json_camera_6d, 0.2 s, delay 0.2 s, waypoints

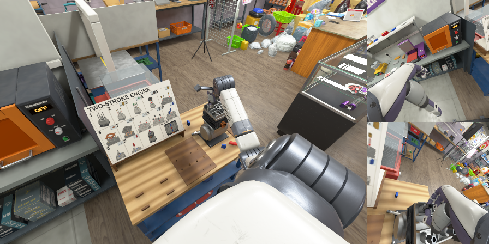R 141 -92 872, 0 68 73, -4 -73 68, 1, tips 16 35 106, 18 58 108, 6 44 66, -9 40 59, -21 40 54. L -575 320 113, 12 58 80, 70 52 -49, 96, tips 15 12 123, 21 -106 124, 4 -106 125, -13 -107 122, -28 -104 102. Base. Head -44 47. Camera 816, 0 -68 -73
{"right": {"position": [0.141, -0.092, 0.872], "rotation": [-0.999, 0.028, -0.030, -0.041, -0.728, 0.684], "gripper": 0.001, "thumb": [0.016, 0.035, 0.106], "index": [0.018, 0.058, 0.108], "middle": [0.006, 0.044, 0.066], "ring": [-0.009, 0.040, 0.059], "little": [-0.021, 0.040, 0.054]}, "left": {"position": [-0.575, 0.320, 0.113], "rotation": [0.703, -0.621, 0.345, 0.700, 0.522, -0.487], "gripper": 0.096, "thumb": [0.015, 0.012, 0.123], "index": [0.021, -0.106, 0.124], "middle": [0.004, -0.106, 0.125], "ring": [-0.013, -0.107, 0.122], "little": [-0.028, -0.104, 0.102]}, "base": [0.000, 0.000, 0.000], "head": [-0.770, 0.819]}

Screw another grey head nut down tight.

{"right": {"position": [0.139, -0.090, 0.871], "rotation": [-0.631, -0.564, 0.533, 0.776, -0.458, 0.434], "gripper": 0.000, "thumb": [0.022, 0.065, 0.083], "index": [0.026, 0.029, 0.083], "middle": [0.006, 0.044, 0.065], "ring": [-0.010, 0.041, 0.057], "little": [-0.021, 0.041, 0.051]}, "left": {"position": [-0.576, 0.320, 0.114], "rotation": [0.705, -0.619, 0.346, 0.698, 0.523, -0.489], "gripper": 0.096, "thumb": [0.015, 0.012, 0.123], "index": [0.021, -0.106, 0.124], "middle": [0.004, -0.106, 0.125], "ring": [-0.013, -0.107, 0.122], "little": [-0.028, -0.104, 0.102]}, "base": [0.000, 0.000, 0.000], "head": [-0.762, 0.820]}
